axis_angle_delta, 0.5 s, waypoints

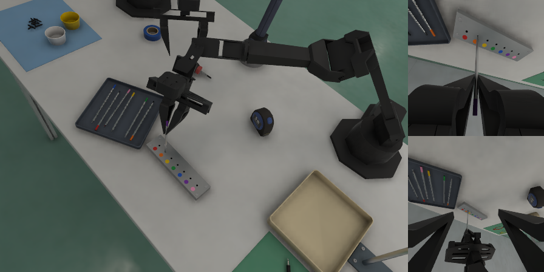R 306 -72 169, 41 40 -82, -71 71 -1, 66. L 493 46 123, 62 16 -77, -24 97 0, 4. Camera 785 295 713, -48 -25 -84, -63 77 14

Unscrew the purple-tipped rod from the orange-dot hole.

right position: 0.0 0.0 0.0; rotation: -0.54 -0.75 0.40 0.1
left position: 0.2 -0.1 2.2; rotation: -0.01 -0.01 -1.00 19.6; gripper: 1.9
